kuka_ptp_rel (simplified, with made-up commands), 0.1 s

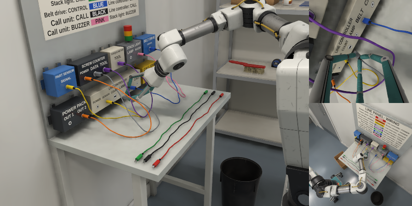R joints 115 44 -116 102 -127 50 71, 745 -160 67, 72 6 -69, -68 -6 -73, 13, tips 0 -24 200, 8 1 197, -7 1 197. Torso joints 245. Base. Camera -56 759 584, 54 -73 -41, -81 -58 -4

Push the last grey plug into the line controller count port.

PTP_REL {A1 -0.18, A2 -0.42, A3 0.05, A4 -0.90, A5 0.37, A6 -0.34, A7 -0.46}
GRIP(0.0)
